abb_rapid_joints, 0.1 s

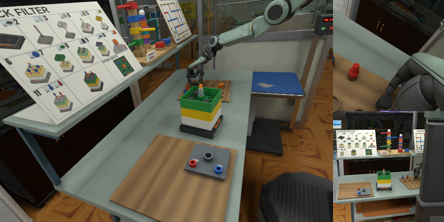R joints 16 42 30 31 -43 -39, 780 -98 41, -2 14 -99, 99 15 0, 19, tips 19 30 149, 20 83 150, 8 52 90, -13 48 80. Torso joints 834. Base. Camera 316 914 494, 50 -70 -50, -85 -52 -12
MoveAbsJ [15.9,41.7,29.5,30.7,-43.2,-39.2], vmax, fine, tool0;
g_MoveTo 18.7;
Set_thumb [19.4,29.8,148.9];
Set_index [20.3,82.9,150.3];
Set_middle [8.3,52.1,89.6];
Set_ring [-13.4,48.2,79.7];
Set_torso [834.4];
Set_base [0.0,0.0,0.0];

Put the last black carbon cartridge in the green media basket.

MoveAbsJ [15.9,41.7,29.4,30.8,-43.0,-39.4], vmax, fine, tool0;
g_MoveTo 17.9;
Set_thumb [19.4,30.8,148.9];
Set_index [20.3,81.3,150.3];
Set_middle [8.2,52.1,89.6];
Set_ring [-13.4,48.1,79.8];
